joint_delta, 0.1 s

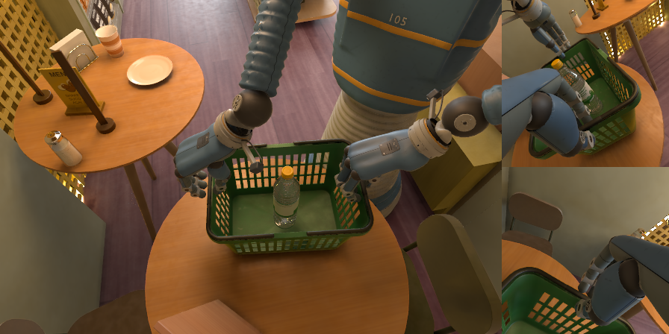R joints 118 -16 6 65 -48 -46 99, 871 -162 247, 0 0 -100, 65 -76 0, 17, tips 27 51 198, 37 95 199, 7 93 199, -22 94 194. L joints 124 39 34 119 -111 -16 42, 593 158 231, 0 0 -100, -65 76 0, 13, tips 26 -54 198, 37 -93 200, 7 -93 200, -22 -92 194. Torso joints 379. Camera 1107 243 994, -40 -39 -83, -62 78 -7

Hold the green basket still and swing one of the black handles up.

R500500500500500500500496t500500500i500496500m500495500r500494500 L499502502501497497503487t500495499i500502499m500502500r500502499
